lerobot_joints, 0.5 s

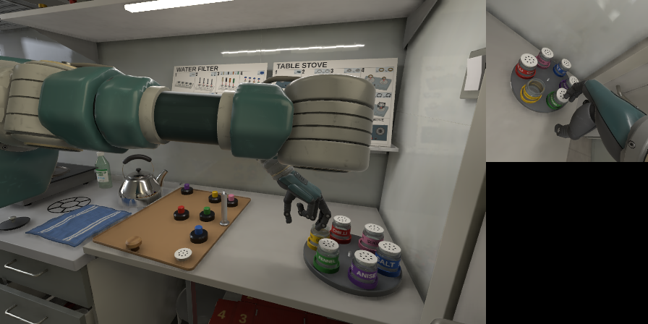R joints 71 85 -87 113 51 -96 123, 397 -484 993, 0 0 -100, -5 -100 0, 58, tips 15 10 124, 24 84 125, 6 84 125, -10 40 66, -21 39 59. Torso joints 786. Base. Camera -174 -502 1303, 92 29 -27, 31 -95 0
{"j1.pos": 70.6, "j2.pos": 85.4, "j3.pos": -86.9, "j4.pos": 112.5, "j5.pos": 50.7, "j6.pos": -96.2, "j7.pos": 123.3, "grip.pos": 61, "thumb_x.pos": 15.3, "thumb_y.pos": 10.3, "thumb_z.pos": 124.3, "index_x.pos": 23.6, "index_y.pos": 83.5, "index_z.pos": 125.1, "middle_x.pos": 6.5, "middle_y.pos": 84.0, "middle_z.pos": 125.1, "ring_x.pos": -10.2, "ring_y.pos": 40.0, "ring_z.pos": 65.7, "little_x.pos": -21.2, "little_y.pos": 38.9, "little_z.pos": 59.3, "t1.pos": 786.1, "forward.pos": 0.0, "left.pos": 0.0, "turn_left.pos": 0.0}

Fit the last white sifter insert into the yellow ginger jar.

{"j1.pos": 68.0, "j2.pos": 90.2, "j3.pos": -87.6, "j4.pos": 124.0, "j5.pos": 43.6, "j6.pos": -86.7, "j7.pos": 112.4, "grip.pos": 61, "thumb_x.pos": 15.4, "thumb_y.pos": 10.4, "thumb_z.pos": 124.3, "index_x.pos": 23.0, "index_y.pos": 83.1, "index_z.pos": 125.1, "middle_x.pos": 6.5, "middle_y.pos": 83.0, "middle_z.pos": 125.1, "ring_x.pos": -10.3, "ring_y.pos": 40.0, "ring_z.pos": 65.6, "little_x.pos": -21.6, "little_y.pos": 38.9, "little_z.pos": 59.2, "t1.pos": 786.1, "forward.pos": -0.1, "left.pos": 0.0, "turn_left.pos": 0.0}
